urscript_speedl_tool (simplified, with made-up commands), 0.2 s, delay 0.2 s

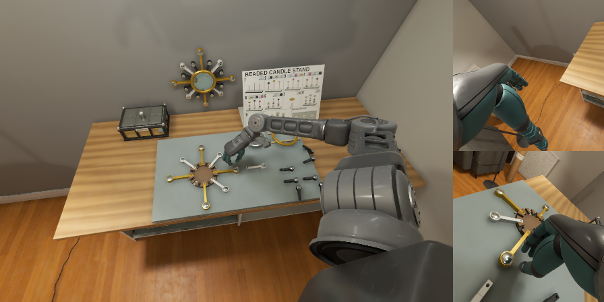R 32 749 493, -2 100 1, -94 -1 -33, 17, tips 15 31 125, 24 63 126, 6 62 126, -10 40 66. L -404 373 -37, 0 100 0, 93 0 -38, 96, tips 15 12 123, 21 -106 124, 4 -106 125, -13 -107 122. Base. Head -68 54. Camera 815, 0 81 59, 100 0 0

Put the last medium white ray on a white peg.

right: speedl(in_tool([0.073, -0.079, 0.007, 0.00, 0.04, -1.30]), a=5)
right: rq_move(211)
right: set_thumb([0.000, 0.000, 0.000])
right: set_index([0.000, 0.000, 0.000])
right: set_middle([0.000, 0.000, 0.000])
right: set_ring([0.000, 0.000, 0.000])
left: speedl(in_tool([0.000, 0.000, 0.000, 0.00, 0.00, 0.00]), a=5)
left: rq_move(0)
left: set_thumb([0.000, 0.000, 0.000])
left: set_index([0.000, 0.000, 0.000])
left: set_middle([0.000, 0.000, 0.000])
left: set_ring([0.000, 0.000, 0.000])
set_base([0.000, 0.000, 0.00])
set_head([0.00, 0.00])
